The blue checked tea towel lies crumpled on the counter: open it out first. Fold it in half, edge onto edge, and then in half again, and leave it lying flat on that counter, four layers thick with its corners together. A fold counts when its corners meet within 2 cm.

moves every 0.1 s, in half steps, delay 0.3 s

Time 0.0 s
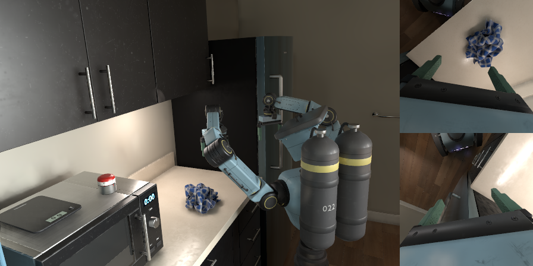C515 R592628670501600501404501472110e656596641 L513631626500600500404500472110e512606558

hold
R500498500 L500498500
R500494500e500494500 L500494500e500494500
R500488500e500486500 L500486500e500486500
R500480500e500478500 L500480500e500478500
R500472500e500472500 L500474500e500472500
R500466500e500466500 L500468500e500466500
R500462500e500462500 L500460500e500462500
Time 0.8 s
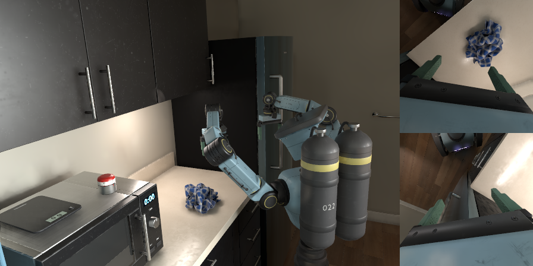C515 R592627670501600501404501472110e656595641 L513630626500600500404500472110e512604558

R500456500e498460500 L500454500e500458502
R500450500e496460501 L500450500e503456504
R500450500e496460499 L500452500e502456502
R500458500e500460500 L500458500e500458500
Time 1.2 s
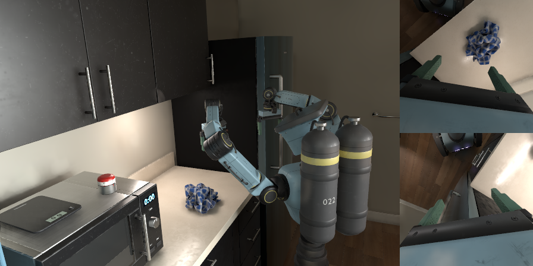C515 R592619670501600501404501472110e656588641 L513622626500600500404500472110e513597558

R500460500e500458500 L500458500e500458500
R500460500e500458500 L500460500e500458500
R500458500e500458500 L500460500e500458500
R500458500e500458500 L500458500e500458500
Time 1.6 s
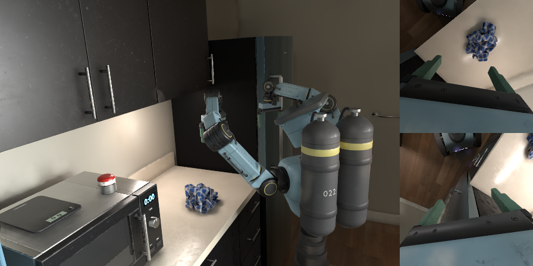C515 R592609670501600501404501472110e655579640 L513612626500600500404500472110e513588558

R500458500e500458500 L500456500e500458500
R500460500e500458500 L500460500e500460500
R500462500e502458500 L500462500e498460498
R500458500e500458500 L500460500e500458500
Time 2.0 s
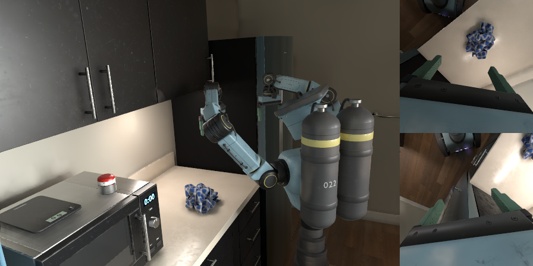C515 R592600670501600501404501472110e655570640 L513603626500600500404500472110e513579558

R500458500e500458500 L500460500e500458500
R500458500e500460500 L500458500e500458500
R500458500e500460500 L500458500e500460500
R500460500e500460500 L500460500e500460500
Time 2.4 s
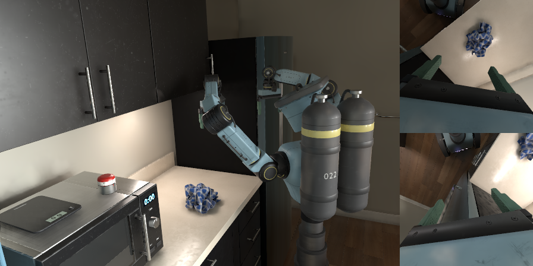C515 R592591670501600501404501472110e655561640 L513594626500600500404500472110e513570558

R500462500e500460500 L500460500e500460500
R500460500e500460500 L500460500e500460500
R500460500e500460500 L500460500e500460500
R500460500e500460500 L500462500e500460500
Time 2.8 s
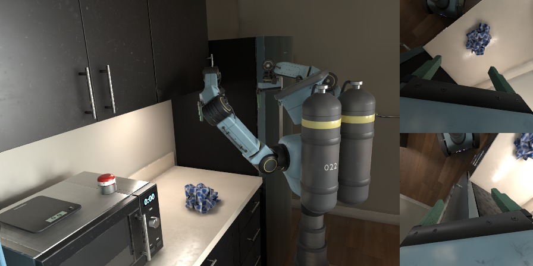C515 R592582670501600501404501472110e655552640 L513585626500600500404500472110e513561558

R500462500e502460500 L500462500e500460498
R500458500e500460500 L500458500e500460500
R500458500e500460500 L500458500e500460500
R500462500e500460500 L500460500e500460500
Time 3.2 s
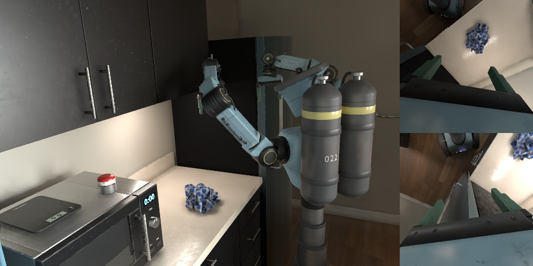C515 R592573670501600501404501472110e655543640 L513576626500600500404500472110e513552558

R500464500e502460500 L500462500e500460498
R500460500e500460500 L500460500e500460500
R500460500e500460500 L500462500e498460500
R500460500e500460500 L500460500e500460500
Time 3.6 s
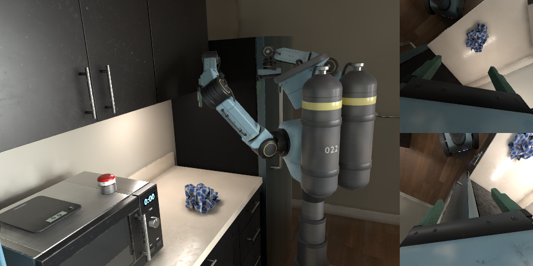C515 R592565670501600501404501472110e655535640 L513567626500600500404500472110e513543558

R500460500e500460500 L500460500e500460500
R500460500e500460500 L500460500e500460500
R500458500e500460500 L500458500e500460500
R500460500e500460500 L500460500e500460500
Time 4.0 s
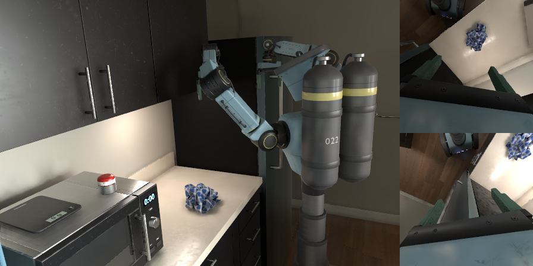C515 R592557670501600501404501472110e655526640 L513560626500600500404500472110e513535558

R500462500e500460500 L500462500e500460498
R500460500e500460500 L500460500e500460500
R500458500e500460500 L500460500e500460500
R500460500e500460500 L500460500e500460500
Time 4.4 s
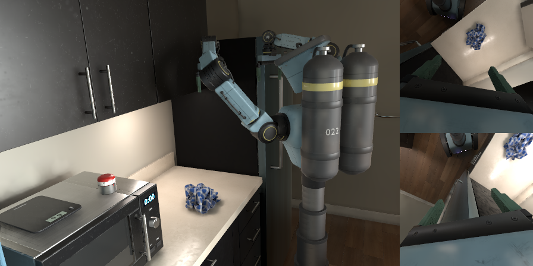C515 R592547670501600501404501472110e655517640 L513550626500600500404500472110e513526558

R500462500e500460500 L500462500e500460498
R500466500e502458502 L500464500e498462498
R500470500e506458501 L500470500e495464497
R500476500e504466501 L500476500e497470496
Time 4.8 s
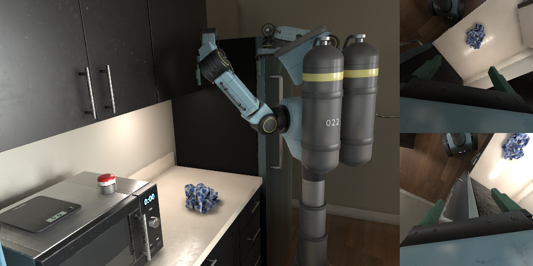C515 R592538670501600501404501472110e655509640 L513541626500600500404500472110e513517558

R500484500e502478500 L500484500e500480498
R500492500e500490500 L500492500e500492500
L500496500
hold
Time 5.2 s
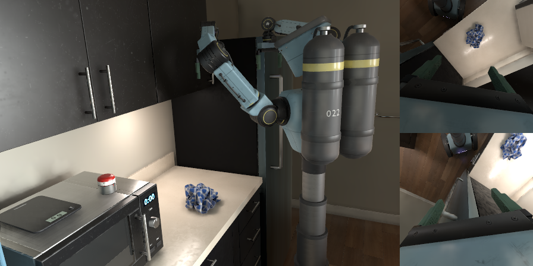C515 R592532670501600501404501472110e656500641 L513535626500600500404500472110e512509558

R500498500
hold
hold
R490512492498498500495 L488518502507498503494
R482526483496494501490 L475538505513496505488
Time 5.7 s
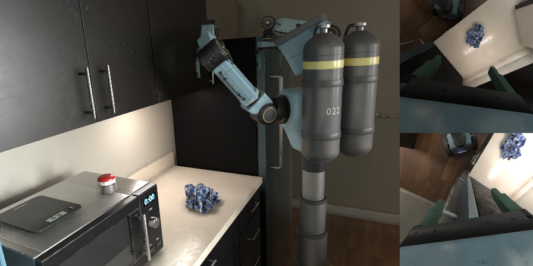C515 R592531670501600501404501472110e656499641 L513534626500600500404500472110e512508558

R470542474492492502500 L459562498516492509500
R460554467489492504495 L453582491517488511494
R455568462488496509500e492508510 L458596486510484510500
R456574464490502510495e495506507 L468600484502484512495e471554467
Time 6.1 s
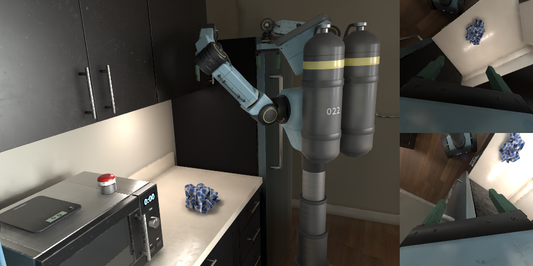C515 R589534668500600499405500469100e656499641 L509539627497600506405499470098e510511555

R458570476491512514500e498504511 L479604488498484511500e477546476
R463564487491520516495e502504512 L488606492497484507494e477542487
R464558495493526516500 L492610500498484502500e476540495
R467552497493530516495 L489610504500482500494e476538503
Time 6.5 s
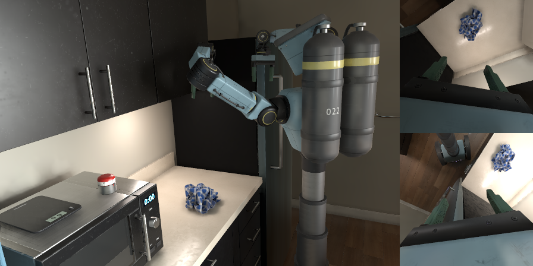C515 R579549660494599491406492468090e654501643 L501560624487599512409493459087e502524547

R470546494491530514500 L488608509499480496500e476536511
R476542493490530512495 L490606510500480492494e477534517
R480536492490530512500 L496606511500480490500
R484530491488530513495 L502608510500478490494
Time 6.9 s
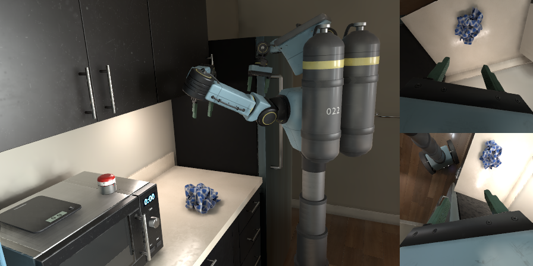C515 R573561659482598488403480485080e654502645 L499581624485598509414492449075e496533545

R486524491488528511500 L512610508498478488500
R488520492488528511495 L520608506497476486494
R490518492486528509500 L525606503499474486500
R492518491484528510495 L527604501498472488495
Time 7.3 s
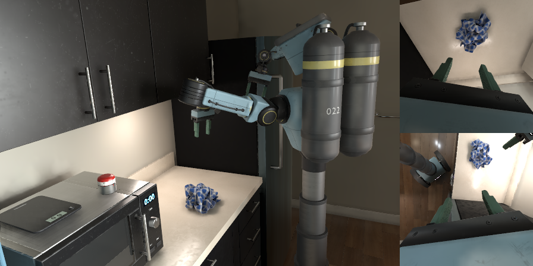C515 R568570657469594485405470512070e655502646 L498608627491599507424498435063e491541550

R494520491484526510500 L526602499496468491500
R494520491483526508495 L526602497496466493494
R494518491481526506500e505502505 L521596494495464497500
R496518489479526506495e508504509 L519588492494462501494
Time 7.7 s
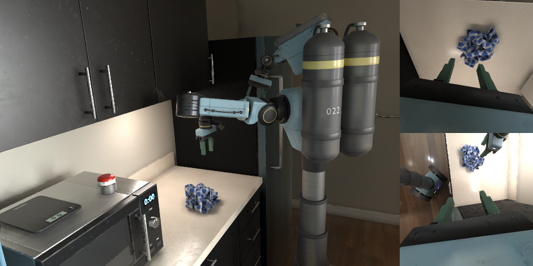C515 R566573655460590483411467532060e657502647 L503628627500600504437503423052e486554555

R498520488479524506500e509508512 L518582490495462503500
R498520492479524506500e508510517 L518580490495464507500
R498518492477524505500e508510519 L518578488494464509500
R498518492476522503500 L520576488494464509500
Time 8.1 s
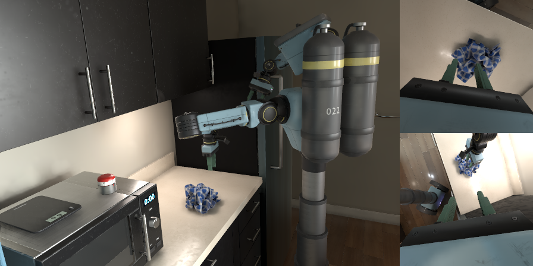C515 R564578652450584479423469556050e658502649 L508651626502600500464501407040e484576557

R499520494476522503500 L524576487496466511500
R499520496476522503500 L528574486497466513500
R501518496478522503500 L526560488499470513500
R502514498482518502500 L521542494500478510500
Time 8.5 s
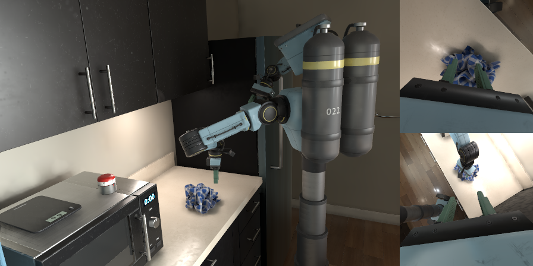C515 R564582651443578474435478573050e660505653 L512668624496600496490495401040e487594558

R500508498490510500500 L511522496501488506500
hold
hold
R500500500500500500500
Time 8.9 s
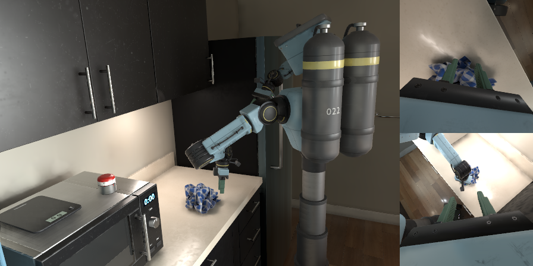C515 R564586650438573471447489584050e662508658 L517680622490599493510494401040e493607559

L498502500498500502500
L496510501499500513500
L492518502501498524500
L492522502501496533500
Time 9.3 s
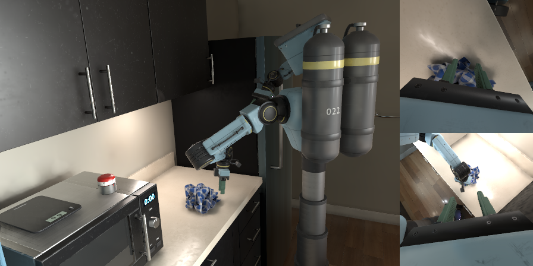C515 R564586650438573471448489585050e662508658 L517680622489599494511495401040e493608559

L492522502501496535500
L490520502501496533500
L490522500501496526500
L487526499501498514500e504508511
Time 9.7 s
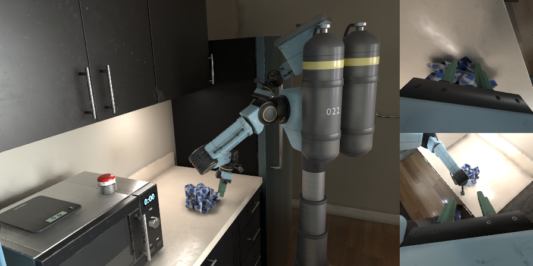C515 R564586650438573471448489585050e662508658 L516684622471595493514497401040e497614561

L487526499e495496507
L491516498
L498506498
hold
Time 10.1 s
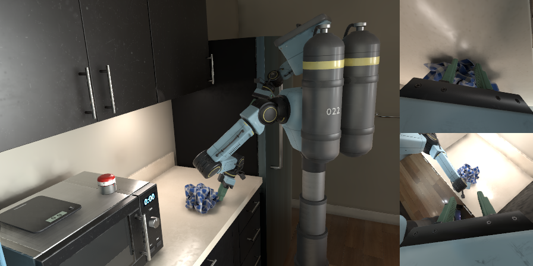C515 R564586650438573471448489585050e662508658 L513689622457590493517500401040e500620564

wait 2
L500504500
L500506500
L500508500
L500508500500500500492
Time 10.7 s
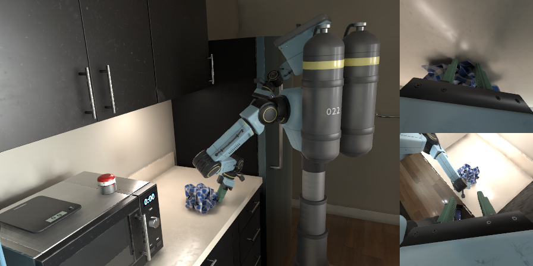C515 R564586650438573471448489585050e662508658 L512691622457590493517500401040e500620564

hold
L497506496498500500487
L499506494
L501506494498500498490
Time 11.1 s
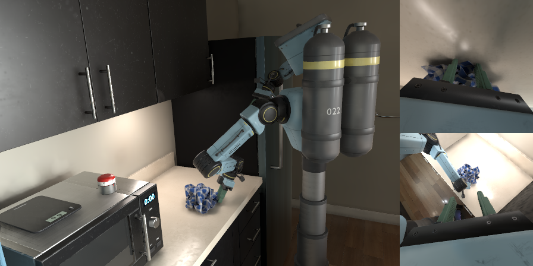C515 R564586650438573471448489585050e662508658 L512691622457590493517501401037e500620564

L499506496
L497504495498500498493
L499506494
L501506494498500500495
